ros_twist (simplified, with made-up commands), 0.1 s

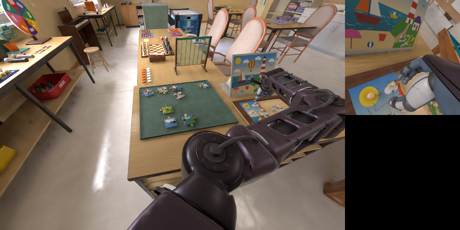R -75 -758 83, 0 -2 -100, -32 -95 2, 32, tips 12 17 105, 20 61 106, 6 62 105, -8 34 56, -18 33 50. Base. Head -60 48. Camera 89 -73 510, 34 -58 -74, -87 -50 0

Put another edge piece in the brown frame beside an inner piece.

twist: {linear: {x: 0.000, y: 0.000, z: 0.000}, angular: {x: 0.00, y: 0.00, z: 0.00}}
gripper: {position: 0.032}
thumb: {thumb_x: 0.000, thumb_y: 0.000, thumb_z: 0.000}
index: {index_x: 0.000, index_y: 0.000, index_z: 0.000}
middle: {middle_x: 0.000, middle_y: 0.000, middle_z: 0.000}
ring: {ring_x: 0.000, ring_y: 0.000, ring_z: 0.000}
little: {little_x: 0.000, little_y: 0.000, little_z: 0.000}
cmd_vel: {linear: {x: 0.161, y: 0.156}, angular: {z: 0.27}}
head: {pan: 0.00, tilt: 0.00}
